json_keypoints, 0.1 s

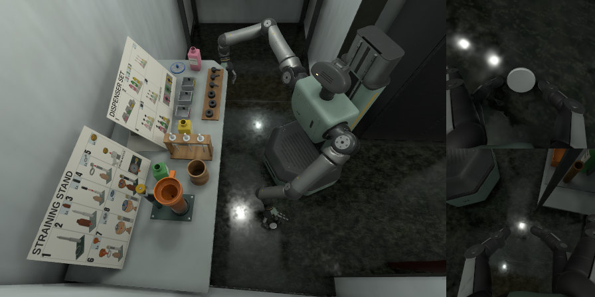R 336 -580 477, 10 54 -83, 98 -18 1, 34, tips 0 -27 145, 23 102 129, 0 25 147, -23 102 129. L 414 344 28, 1 61 -79, 100 -1 1, 62, tips 0 41 145, 23 -101 131, 0 -39 146, -23 -101 131. Base. Camera 765 556 1794, -13 -45 -88, -92 38 -6
{"right": {"points": [322.9, -645.6, 576.6, 309.2, -575.4, 476.5, 361.8, -585.2, 476.8], "thumb": [0.0, -26.5, 145.0], "index": [23.0, 102.5, 128.9], "middle": [0.0, 24.7, 147.0], "ring": [-23.0, 102.5, 128.9]}, "left": {"points": [412.7, 270.3, 122.8, 455.0, 343.3, 28.2, 373.4, 343.9, 27.3], "thumb": [0.0, 40.7, 144.7], "index": [23.0, -100.9, 130.7], "middle": [0.0, -38.6, 146.3], "ring": [-23.0, -100.7, 130.9]}, "base": [0.0, 0.0, 0.000]}

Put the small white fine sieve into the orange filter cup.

{"right": {"points": [322.8, -645.5, 576.6, 309.1, -575.3, 476.6, 361.8, -585.1, 476.9], "thumb": [0.0, -26.6, 145.0], "index": [23.0, 101.7, 129.6], "middle": [0.0, 24.1, 146.9], "ring": [-23.0, 101.7, 129.5]}, "left": {"points": [412.2, 273.8, 118.0, 454.2, 346.6, 23.4, 373.7, 347.3, 22.4], "thumb": [0.0, 40.0, 144.7], "index": [23.0, -103.0, 129.0], "middle": [0.0, -38.5, 146.2], "ring": [-23.0, -102.6, 129.3]}}
